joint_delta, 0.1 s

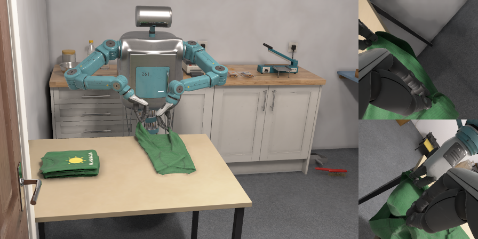R joints 64 47 -66 112 78 -56 -34, 465 -106 88, 20 3 -98, 6 100 4, 0, tips 14 40 125, 21 49 125, 3 47 126. L joints 82 24 -92 97 73 -61 -18, 461 29 39, 13 27 -96, -2 96 27, 0, tips 15 -37 125, 20 -50 125, 4 -47 125. Torso joints 278. Base. Camera 2483 -382 856, -91 22 -35, 21 98 5

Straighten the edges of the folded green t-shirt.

R499500500500498502500500t503523491i499486494m501492496 L495476494468511487497500t503475490i499516493m501508496 B500500500
